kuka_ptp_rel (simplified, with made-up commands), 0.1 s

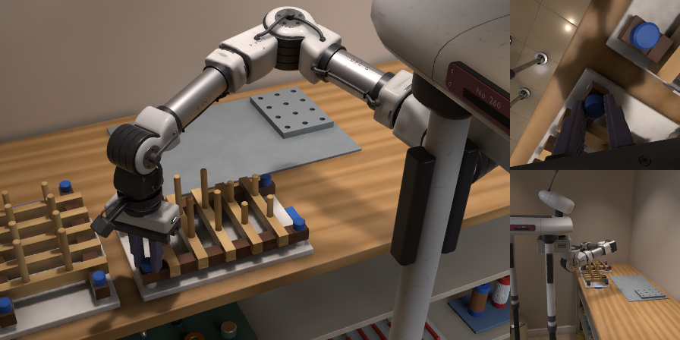R joints -20 102 -98 103 -80 80 -14, 409 474 64, 0 0 -100, 70 71 0, 21. Torso joints 655. Base. Camera -469 652 855, 76 -32 -57, -39 -92 0

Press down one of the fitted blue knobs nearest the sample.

PTP_REL {A1 -0.03, A2 0.00, A3 0.02, A4 -0.08, A5 0.04, A6 0.05, A7 -0.05}
GRIP(20.6)
